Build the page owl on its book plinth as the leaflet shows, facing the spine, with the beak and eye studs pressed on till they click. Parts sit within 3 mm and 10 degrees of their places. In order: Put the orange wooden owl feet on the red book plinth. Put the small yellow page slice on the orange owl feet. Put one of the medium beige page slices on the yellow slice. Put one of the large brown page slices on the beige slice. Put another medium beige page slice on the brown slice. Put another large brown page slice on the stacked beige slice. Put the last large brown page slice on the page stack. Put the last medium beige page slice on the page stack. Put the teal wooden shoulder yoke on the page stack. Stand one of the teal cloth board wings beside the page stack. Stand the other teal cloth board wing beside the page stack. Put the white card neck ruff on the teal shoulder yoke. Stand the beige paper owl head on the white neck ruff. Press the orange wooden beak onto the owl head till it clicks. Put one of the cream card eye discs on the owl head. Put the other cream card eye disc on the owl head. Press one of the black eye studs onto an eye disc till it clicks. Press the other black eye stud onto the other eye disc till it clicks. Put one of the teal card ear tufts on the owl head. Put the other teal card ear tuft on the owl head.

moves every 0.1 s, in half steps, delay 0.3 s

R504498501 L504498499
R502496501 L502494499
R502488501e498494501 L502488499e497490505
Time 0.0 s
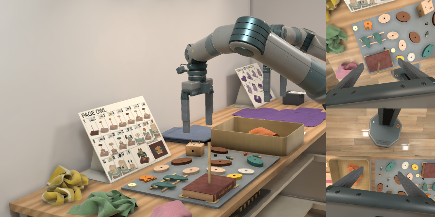C512 R613604770500600500436500423128e662550838 L528615698500600500564500577128e562528622

R502478499e498482501 L502476501e497480505
R504466499e498468501 L504464501e497466505
R504456499e498458501 L504454501e497456505
R504444499e500450500 L504444499e497448505
R504436501e499444498 L504434499e499444504
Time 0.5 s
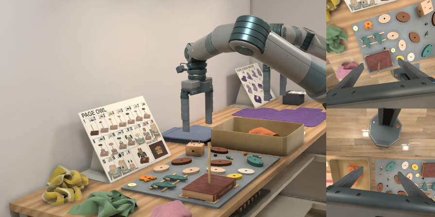C512 R613603770500600500436500423128e662549838 L527614698500600500564500577128e562527622

R504436501e499446498 L504434499e499444504
R502440501e500448500 L502440501e498446507
R502446499e498452501 L502446501e498448507
R502446499e498452501 L502446501e498448507
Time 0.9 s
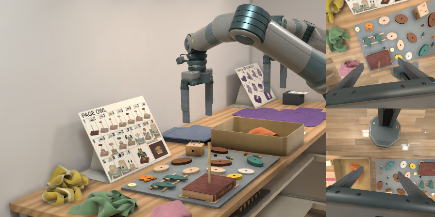C512 R613594770500600500436500423128e662540838 L527605697500600500564500577128e562519621

R504448499e498452501 L504448499e497450505
R504446499e498452501 L504446499e497450505
R504450499e498452501 L504448499e497450505
R504448501e498452501 L504444501e497450505
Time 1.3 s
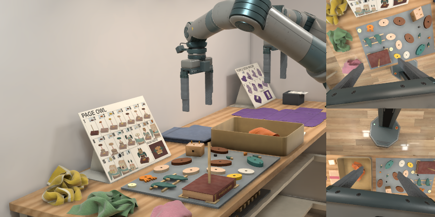C512 R613584770500600500436500423128e662531838 L527595698500600500564500577128e562509622

R502448501e498452501 L504446501e495450505
R502446501e498450501 L504446501e495448505
R504446501e498450501 L504446501e496446507
R504444499e498450501 L502444499e498446507
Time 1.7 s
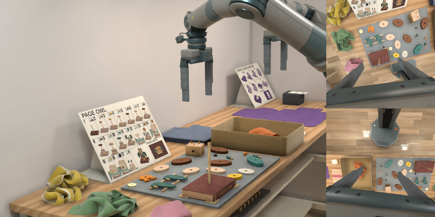C512 R613575770500600500436500423128e662522838 L527586697500600500564500577128e562501621

R504446499e500450500 L502444499e498448507
R504450499e498452501 L502448499e497450505
R504448501e498452501 L504446501e497448505
R504446501e498452501 L504446501e495448505
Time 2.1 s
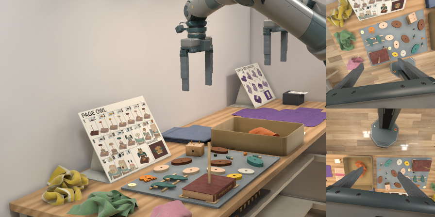C512 R613566770500600500436500423128e662512838 L528577698500600500564500577128e562491621

R502444501e498450501 L504444501e497446505
R502444501e498448501 L504444501e497446505
R504446499e498448501 L504444499e497446505
R504450499e498452501 L504448499e495448505
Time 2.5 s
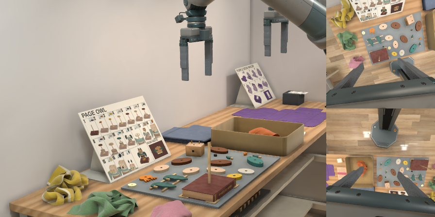C512 R613557770500600500436500423128e662503838 L527568698500600500564500577128e562482621

R504458499e499458502 L504456499e493452506
R504470501e499470502 L504470501e494464508
R504482501 L502482501
hold
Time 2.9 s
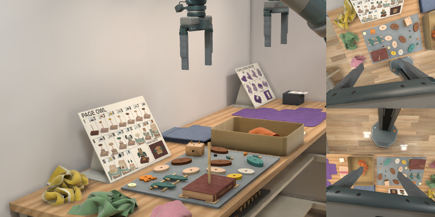C512 R613548770500600500436500423128e662494838 L527559698500600500564500577128e562473621

hold
hold
hold
hold
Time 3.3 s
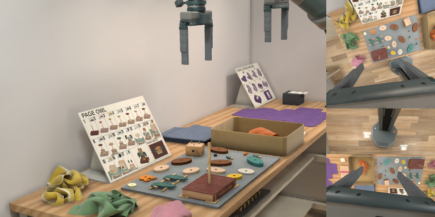C512 R613544770500600500436500423128e662490838 L527555698500600500564500577128e562468622

B500502500
B499508501
R502498499 B499516502
B498524503
B498532504
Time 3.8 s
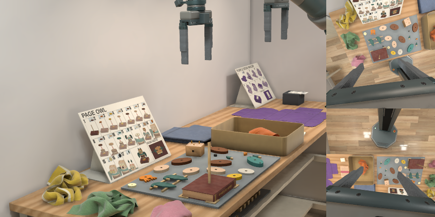C512 R613544770500600500436500423128e662490838 L527555697500600500564500577128e562468621

B497539505
B497545505
B496550506
B496555507
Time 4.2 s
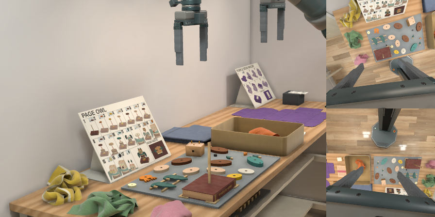C512 R606544760500600500437500422128e655490830 L521555687500600500563501577128e557468613

B496558507
B496562507
B495564508
B495566509
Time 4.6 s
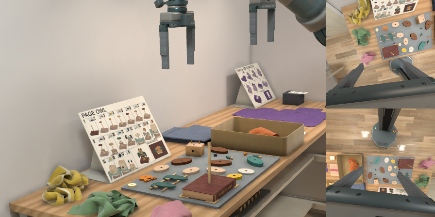C512 R592544741500600500438500421128e641490812 L508555666500600500562500578128e546468593

B495566509
B495567508
B495565508
B496562507
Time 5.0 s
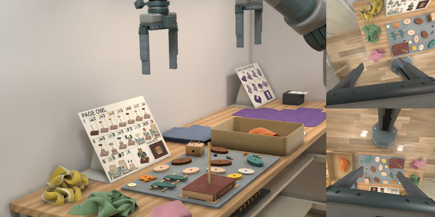C512 R575544716500600500440500420128e623490789 L493555639500600500560500580128e533468568

B496559507
B496555507
B496550507
L506496501 B497544506
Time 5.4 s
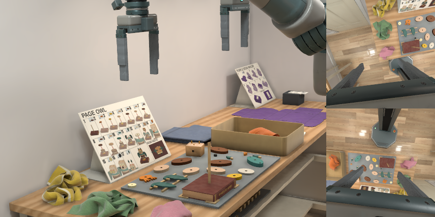C512 R559544690500600500442500419128e605490765 L479555612500600500558500581128e520468542

B497539504
B498532504
B498524503
B499516502
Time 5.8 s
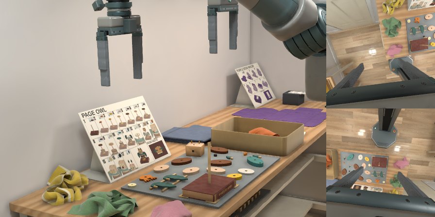C512 R547544671501600500444500417128e591490746 L468555591500600500557500582128e511468521

B499509501
hold
hold
hold
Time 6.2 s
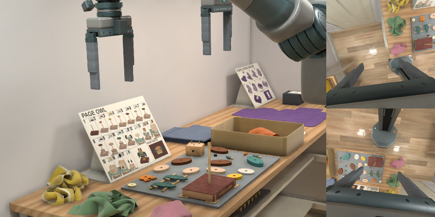C512 R542544662501600500444501417128e585490736 L464555582500600500556500583128e506468511

hold
hold
E498500
E482502
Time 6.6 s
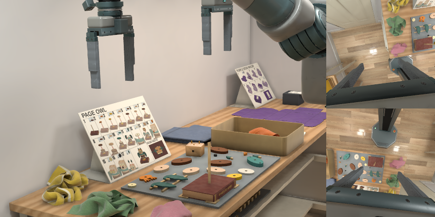C512 R542544663500600500444500417128e584490735 L464555582500600500556500583128e506468510

E453506
E419511
E391515
E378517
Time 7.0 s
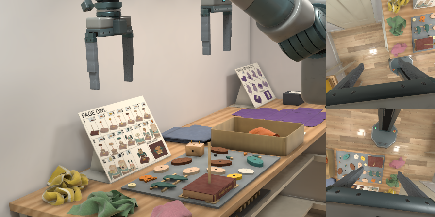C512 R542544662500600500444500417128e584490735 L464555581500600500556500583128e506468509

E383516
E406513
E440508
hold
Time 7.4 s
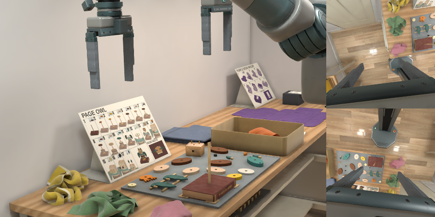C512 R542544663500600500444500417128e584490735 L464555582500600500556500583128e506468510

hold
hold
hold
hold
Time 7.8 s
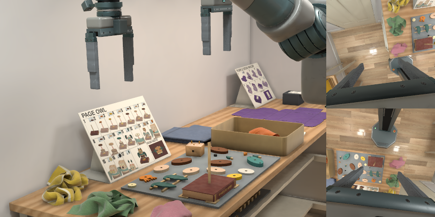C512 R542544662500600500444500417128e584490735 L464555582500600500556500583128e506468509

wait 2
R506500499498500499500
R508502493497502498500
R511506486491504496500
R514510475483504492500e499514504
R518512463479506489500e500518507
R521514453472510484500e500520507
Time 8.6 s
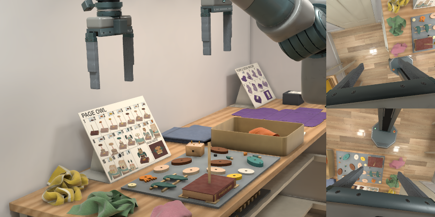C512 R542544662501600499444500417128e584490735 L464555582500600500556500583128e506468510

R524514443467514480500e497528508
R524510433460516477500e499536512
R524504425455520473500e499544514
R522496419450524470500e499548514
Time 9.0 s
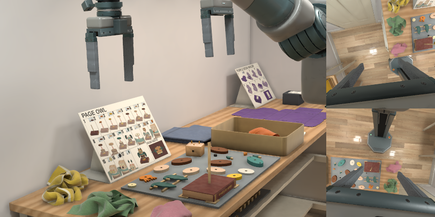C512 R544546656507599488441495420128e584492736 L464555582500600500556500583128e506468510

R517488412446528466500e501552516
R506474409444534462500e501556516
R495462411439540458500e504564518
R479450416438546453500e503564515
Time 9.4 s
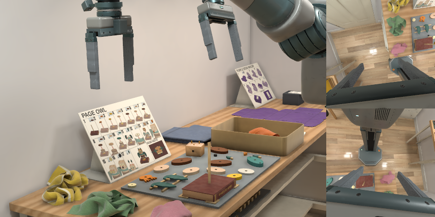C512 R548548644519591463431486429128e584499738 L464555582500600500556500583128e506468509

R459444426436552449500e508570519
R436438439435558443500e509572517
R410438456436562439500e509574514
R383446479435568433500e512580514
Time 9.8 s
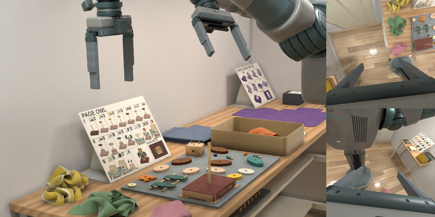C512 R547543628526566430413484453128e584508740 L464555582500600500556500583128e506468509

R359460503437572427500e516580515
R339484533441576422500e519584512
R324516562445578418500e521584511 L504498501e496500509
R318554590447582412500e524582511
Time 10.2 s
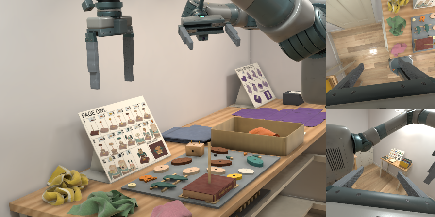C512 R533532619513527404401508489128e585519743 L464555582500600500556500583128e506468509

R321602615450584407500e530588510
R334646635454584402500e528582506
R360684644461582402500
R391710646470578407500
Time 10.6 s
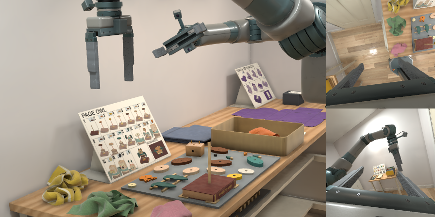C512 R503533627472497404420556521128e589532745 L464555582500600500556500583128e506468510

R422712639485572418500
R446694627502564431500e508542493
R464664613520554445500e496524489
R478636599532542454500e487512487
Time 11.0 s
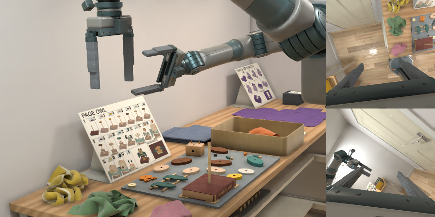C512 R476562651430505429478593528128e594546746 L464555582500600500556500583128e506468509

R489608590540534460500e481504485
R500594586545528464500e477498485
R511582584545522464500e477498485
R522574580542518464500e474492485
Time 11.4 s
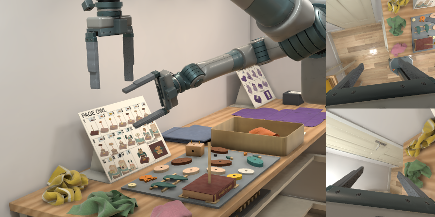C512 R468593671418537457523591534128e595551745 L464555582500600500556500583128e506468509

R534566574539514462500e478496486
R542558570538512461500e477494485
R550552563535510461500e477496485
R555544557532508461500e477496485
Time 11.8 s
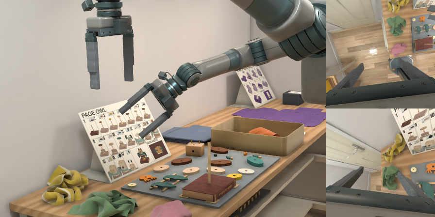C512 R468609686424562481547573550128e591552743 L464555582500600500556500583128e506468509

R558538549529504462500e477496485
R559528545528502463500e481498485
R558524539524502465500e483498487
R557518534520502467500e483498487
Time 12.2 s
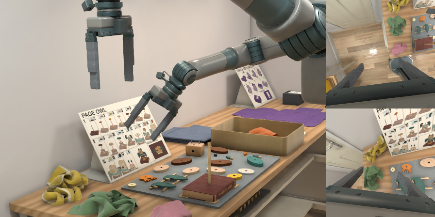C512 R476619697440580500564548560128e588551741 L464555582500600500556500583128e506468509

R553514530517500471500e484498488
R551508526516500472500e486498489
R546504522514498475500e486498489
R539502518511498479500e487498490
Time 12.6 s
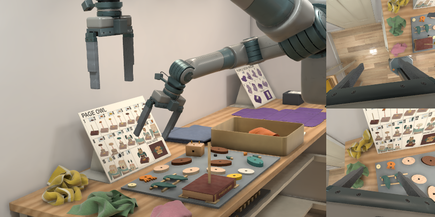C512 R485624704458590514573524564128e586550739 L464555582500600500556500583128e506468509

R532500514508500483500e489498492
R526500509505500486500e495504494
R520500507504500491500
hold
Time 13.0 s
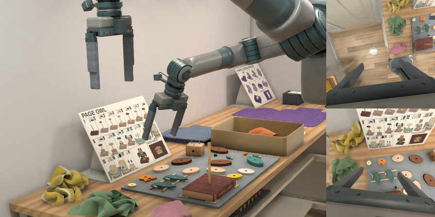C512 R493625708472594521574507567128e584550738 L464555582500600500556500583128e506468509

hold
hold
hold
hold
